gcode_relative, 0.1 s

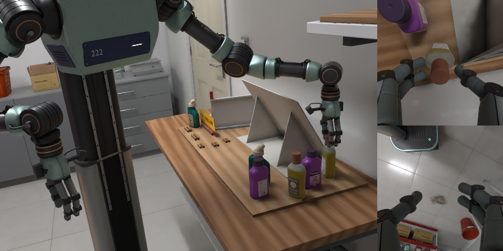R 234 -299 215, 0 0 -100, 100 0 0, 57, tips 0 -37 145, 12 36 146, -12 36 146. L 505 548 158, 0 0 -100, -72 69 0, 45, tips 0 32 146, 12 -31 147, -12 -31 147. Base. Camera 1026 -562 667, -70 63 -34, 69 72 -10

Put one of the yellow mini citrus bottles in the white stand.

T1 G91 G1 X0.0 Y0.0 Z0.0 A0.0 B0.0 C0.0 S57.1
T2 G91 G1 X-0.5 Y0.3 Z0.4 A0.0 B0.0 C0.0 S45.1
